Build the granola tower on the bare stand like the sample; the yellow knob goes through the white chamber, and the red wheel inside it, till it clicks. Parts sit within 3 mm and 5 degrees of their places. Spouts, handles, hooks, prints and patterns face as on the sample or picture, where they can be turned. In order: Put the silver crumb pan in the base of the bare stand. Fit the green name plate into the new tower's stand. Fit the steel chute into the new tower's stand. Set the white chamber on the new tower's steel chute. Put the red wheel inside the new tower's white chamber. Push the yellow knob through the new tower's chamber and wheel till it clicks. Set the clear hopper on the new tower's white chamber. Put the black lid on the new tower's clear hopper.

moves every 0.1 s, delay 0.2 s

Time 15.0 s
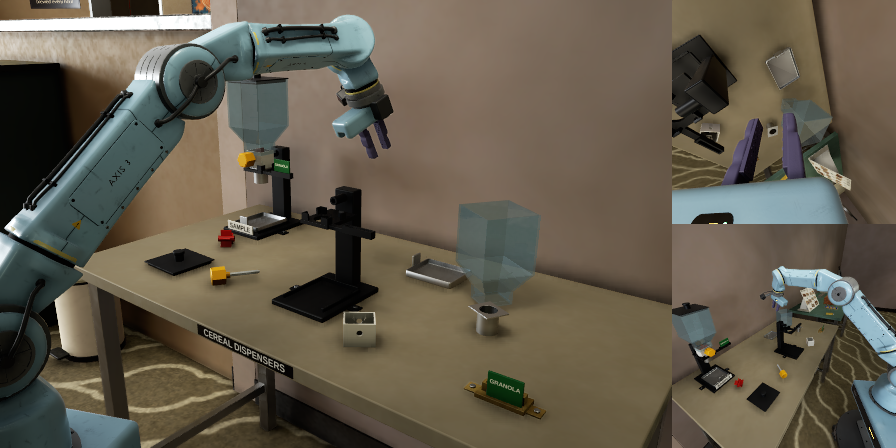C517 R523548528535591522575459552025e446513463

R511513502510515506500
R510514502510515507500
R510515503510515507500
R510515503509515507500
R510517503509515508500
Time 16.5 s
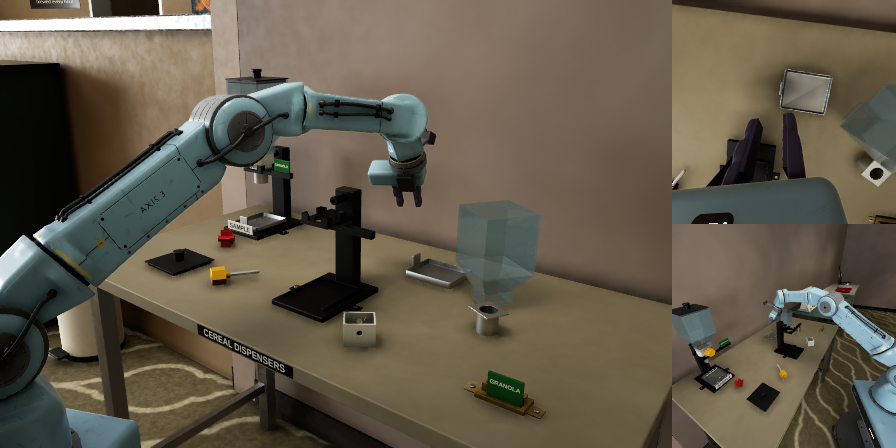C517 R539577534523587543592494462025e461529465

R508533508507514510500
R506533509506512509500
R505531508505511508500
R503526507504508506500
R502520506503504503500
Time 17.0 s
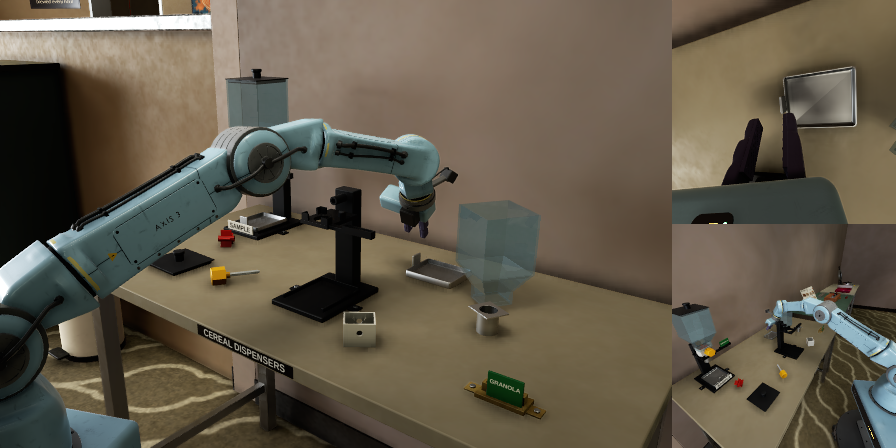C517 R544596539518585549577518439025e468543468

R501510503502502501500
R500504501
hold
hold
hold
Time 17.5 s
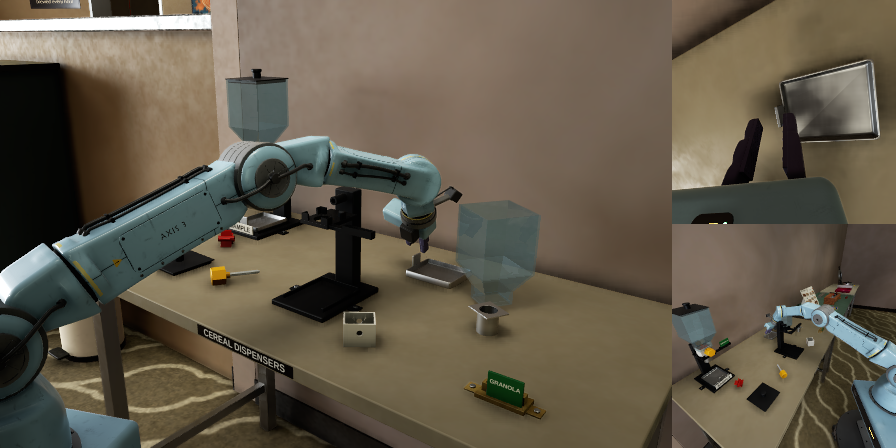C517 R544602541518584551574523436025e469546469

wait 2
R496505502499500500500
R494511504
R496516505
R499518504500499501500
R500515504
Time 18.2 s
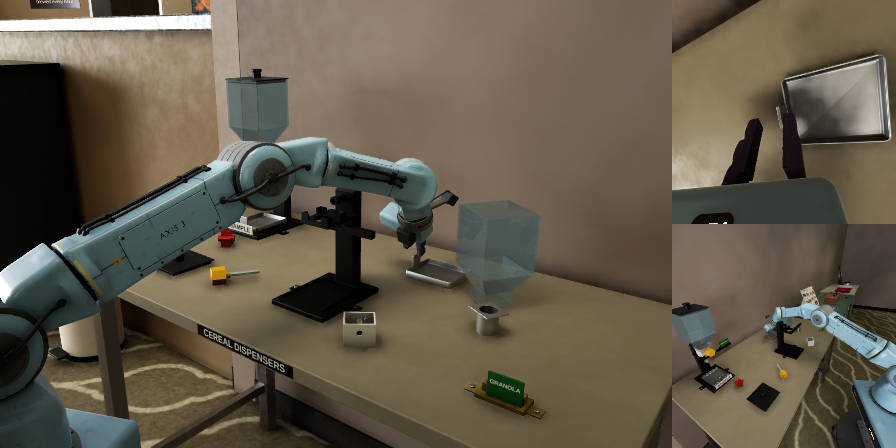C517 R543605542518585550574522436025e468546470

R501511503500500500500
R499506504
R498505503
R498505502500500501475
hold
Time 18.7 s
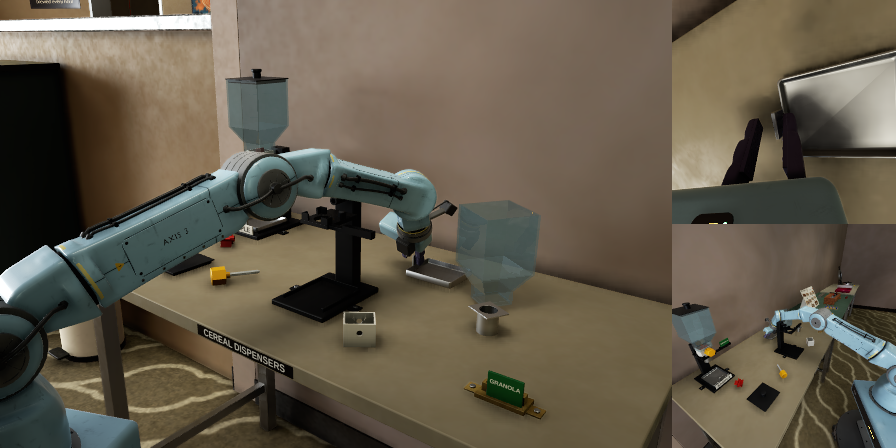C517 R543609544518584551574522437025e469551471

R499505501
R499505501499500500500
hold
hold
hold
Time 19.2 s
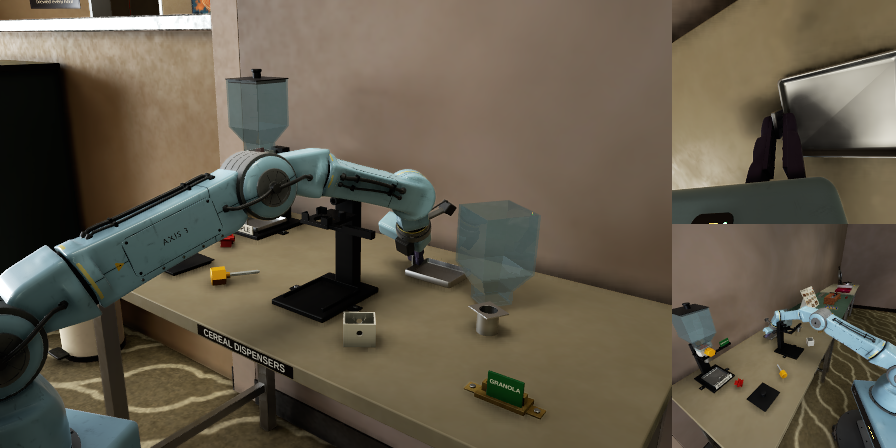C517 R542609544518585550574522437008e469551471

hold
R499496501
R499486501
R499477500
R499475500
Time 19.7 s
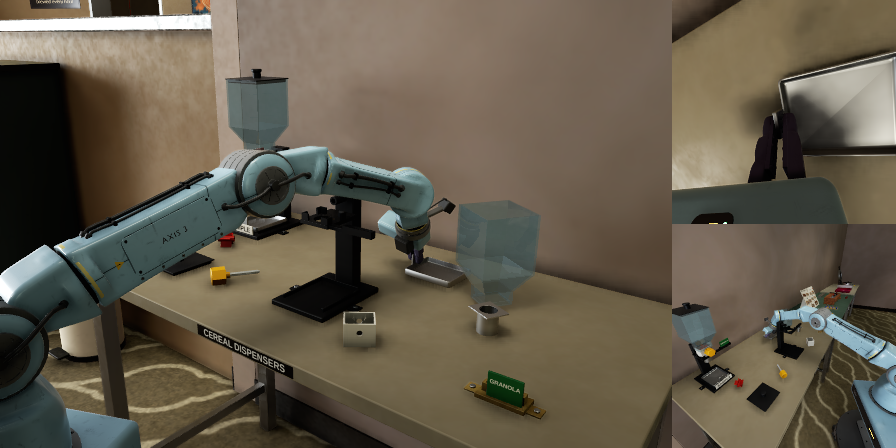C517 R542608544519585549574521436006e468550472

R499468501501499501500
R496459500501498500500
R491453499501497500500
R485449498500495500500e492474490
R478448496500492499500e488465488
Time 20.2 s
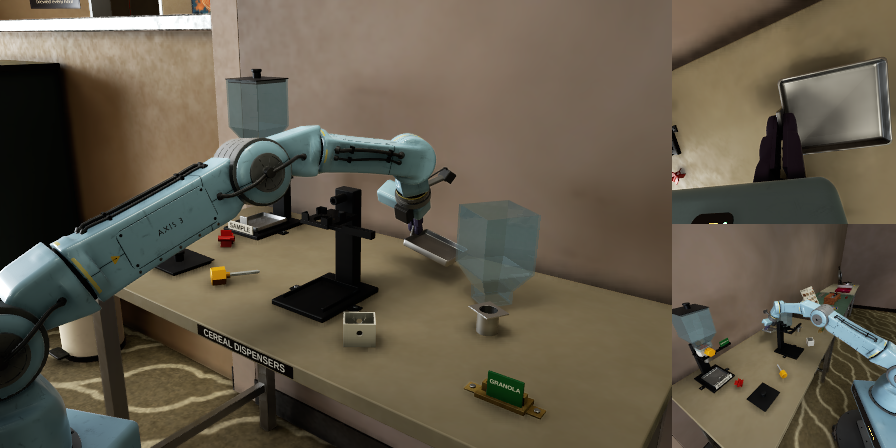C517 R540588544516584551576523439004e466543470

R473451493501490498500
R467456489501488498500
R464460484500486498500
R463464478500485499500
R462468474500485499500
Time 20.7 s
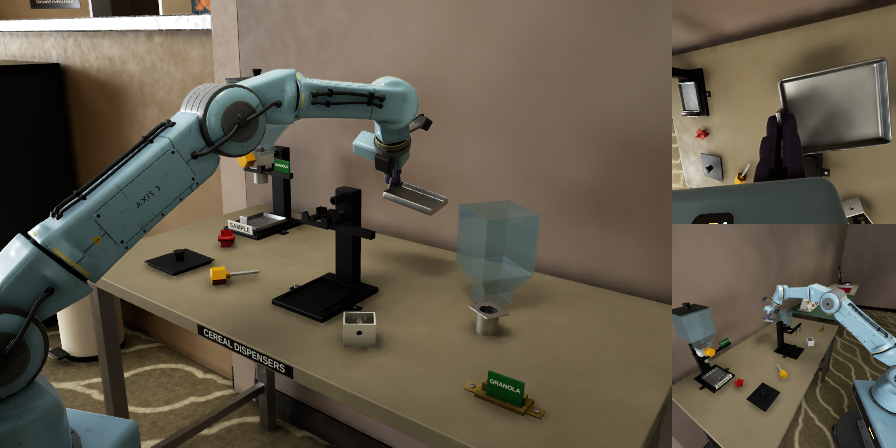C517 R526564540510583554586521453004e459525464

R462473469500485498500
R461477465500485498500
R463481461500485498500
R464485459500485498500
R465489457500484498500
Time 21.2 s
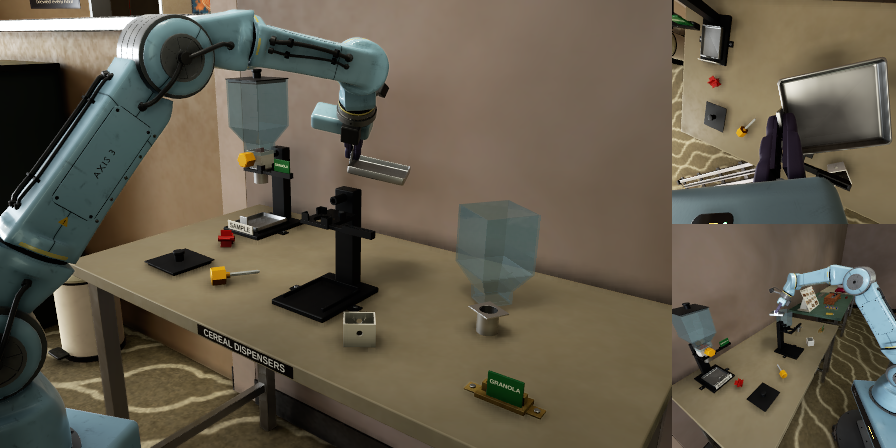C517 R505549524497583556596517479004e445502448

R465494455500484498500
R466499454500484498500
R467504455499483497500
R468512456499482497500
R469519457499481497500
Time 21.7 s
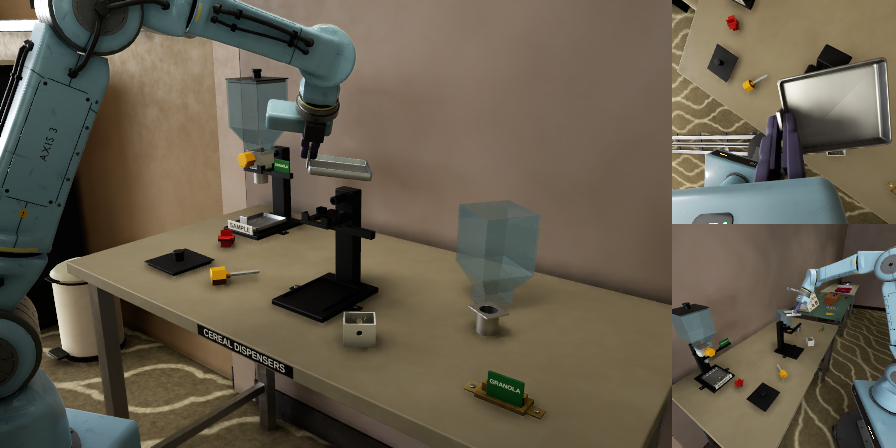C517 R486546501485583553599512508004e429489430

R473528462499481496500
R476536466498480496500
R480544473498480496500
R483550479498481496500
R488553486498482496500e520506504
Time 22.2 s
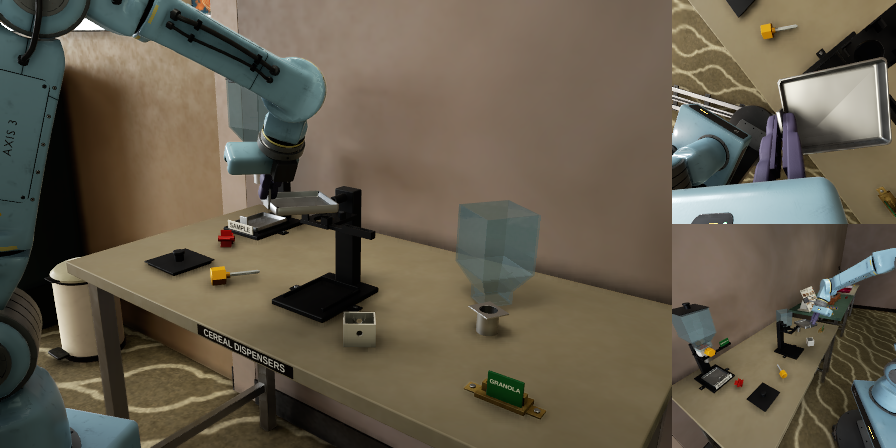C517 R469562479473586543589505546004e420484421

R493555492498483497500e528510507
R499555500498485497500e535515514
R503553508498486496500e538519519
R511545516499489497500
R517538523499491498500
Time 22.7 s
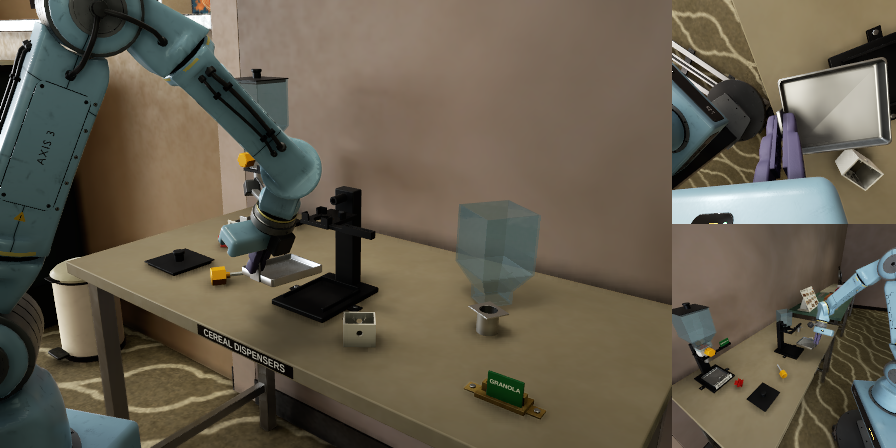C517 R466589476467589531572502569004e431489424

R519526525499495498500
R519514524500498498500
R517506521
R513504516
R507502508
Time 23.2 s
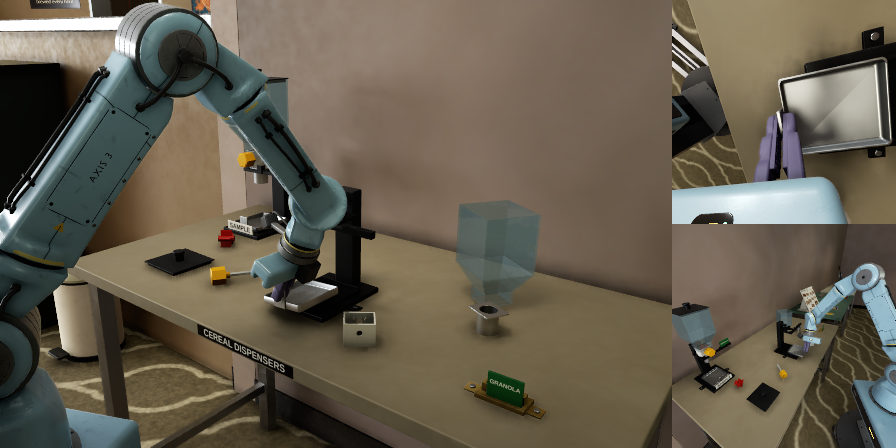C517 R475604488467591527564500577004e449500436

R503502502
hold
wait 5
R501502499499500500500
R501503498
R502503496498500500500
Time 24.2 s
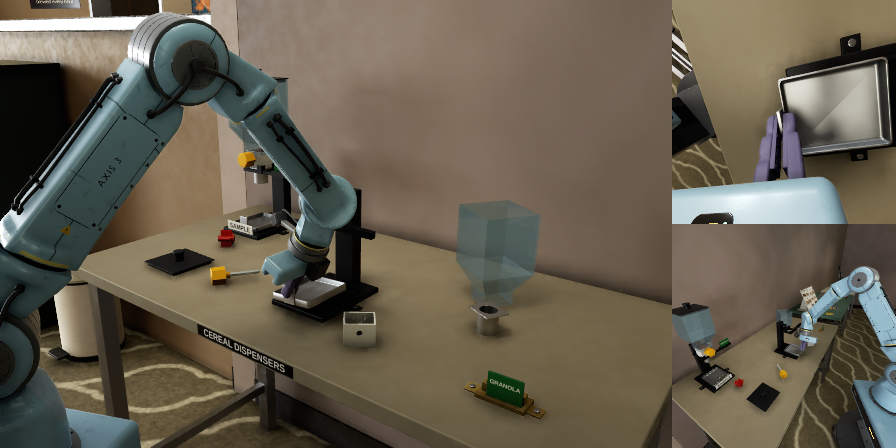C517 R478604492467590527564500577004e451503438

R502504495
R501506497
R500507498
R497502501
R497502501501500502500
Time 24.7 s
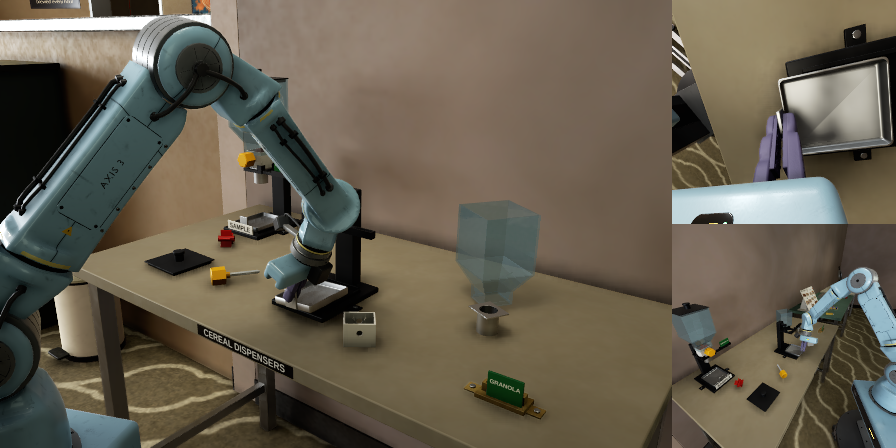C517 R479606491467591526563501577004e452504438

R498503501502500504500
R499504500502500504500
R499504500502500504500
R500505501501500503500
R502504502500500502500
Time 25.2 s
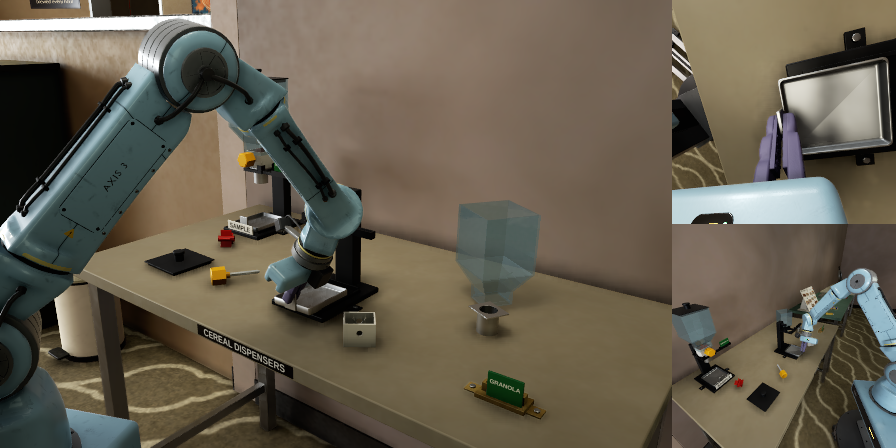C517 R479607491463588530563501577004e454505437

R502505502
R500506501
R500500500500500500500
R500500500500500501500
hold
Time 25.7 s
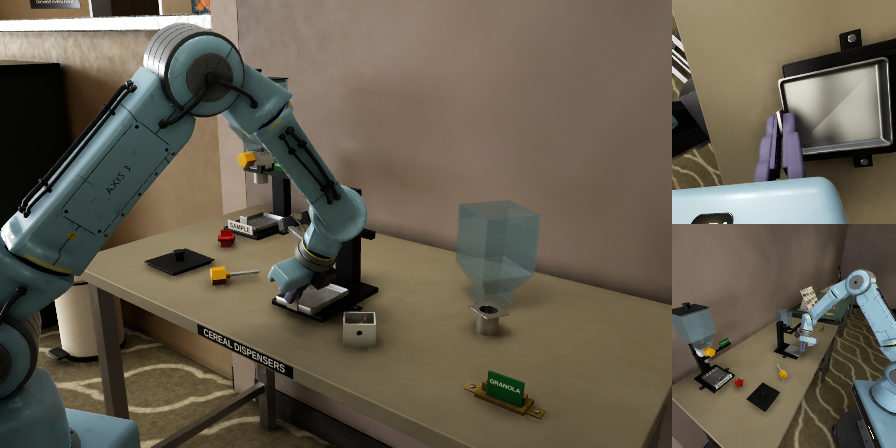C517 R480607491461587530563501578004e456506437

hold
hold
hold
R499500500499500501510
hold
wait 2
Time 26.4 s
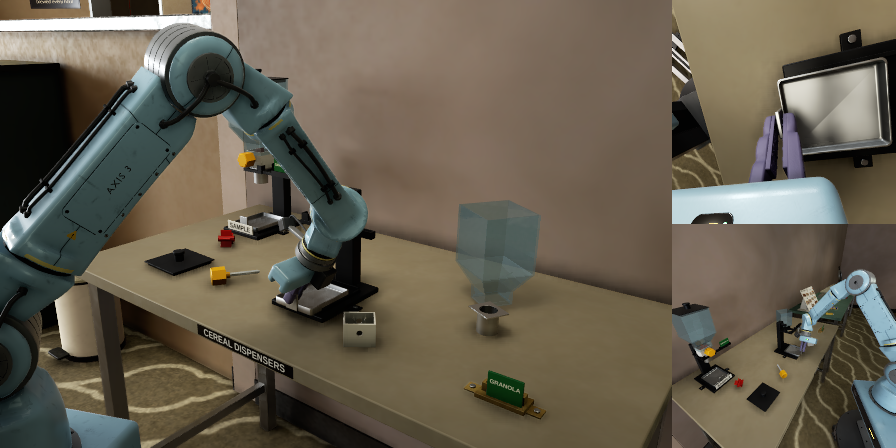C517 R479607492461587530563502578016e456506437

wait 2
R501500500501501499500
R501500502504501497500
R501499503506500495500
R501498504507500494500
R502498505508500494500
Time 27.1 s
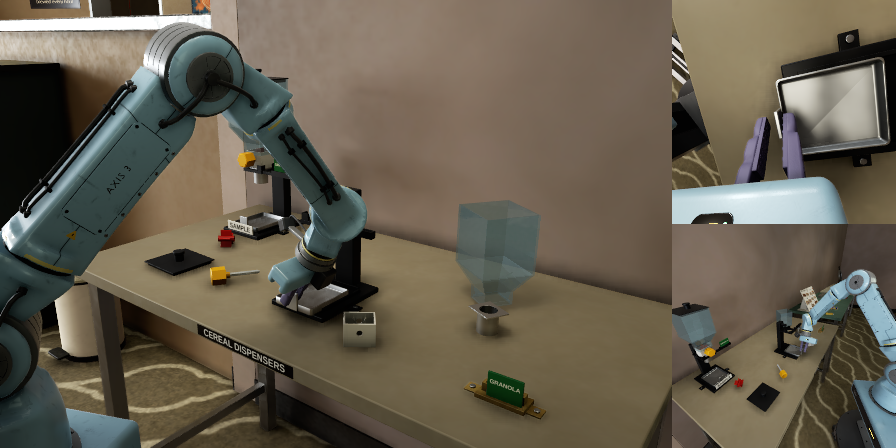C517 R480607492463587533564499577016e456506437

R502499504508500494500
R502499504507500495500
R502499504504500496500
R503500505503500497500
R503500504503500498500
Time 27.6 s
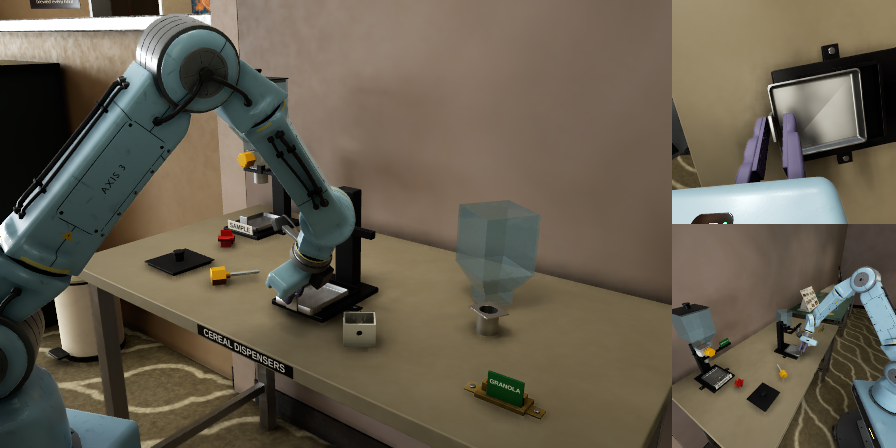C517 R481606494472585544563481576016e455504432

R504500503503500498500
R503499504
R503500504501500499500
R503500504
R503500504
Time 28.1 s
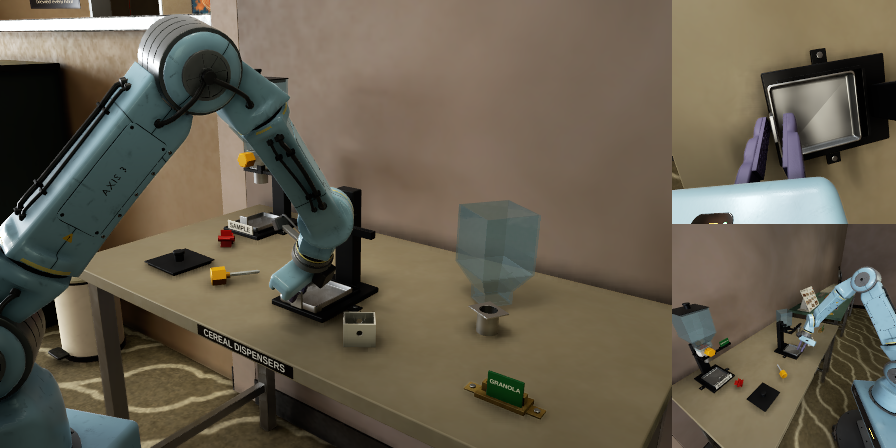C517 R482606496475584548562475575016e456504431

R503500504
R503500504
R502500503
hold
hold
